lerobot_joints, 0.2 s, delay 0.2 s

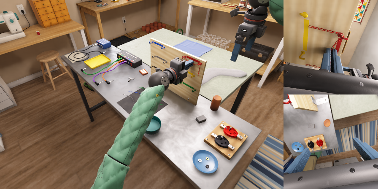R joints 138 83 -109 106 104 -116 26, 575 -622 336, 0 0 -100, 0 -100 0, 110. L joints 68 -10 -61 75 -83 29 -126, 745 -533 251, 0 -100 0, 0 0 100, 4. Torso joints 564. Camera 358 76 687, 58 -46 -67, -65 -76 -5
{"right_j1.pos": 137.6, "right_j2.pos": 82.8, "right_j3.pos": -108.5, "right_j4.pos": 106.2, "right_j5.pos": 103.9, "right_j6.pos": -115.7, "right_j7.pos": 25.6, "right_grip.pos": 100, "left_j1.pos": 68.2, "left_j2.pos": -10.0, "left_j3.pos": -60.8, "left_j4.pos": 74.9, "left_j5.pos": -82.8, "left_j6.pos": 29.0, "left_j7.pos": -125.9, "left_grip.pos": 4, "t1.pos": 564.3}

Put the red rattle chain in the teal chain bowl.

{"right_j1.pos": 137.6, "right_j2.pos": 82.8, "right_j3.pos": -108.5, "right_j4.pos": 106.2, "right_j5.pos": 103.9, "right_j6.pos": -115.7, "right_j7.pos": 25.6, "right_grip.pos": 100, "left_j1.pos": 69.0, "left_j2.pos": -9.9, "left_j3.pos": -60.7, "left_j4.pos": 75.1, "left_j5.pos": -83.0, "left_j6.pos": 29.0, "left_j7.pos": -124.8, "left_grip.pos": 0, "t1.pos": 564.3}
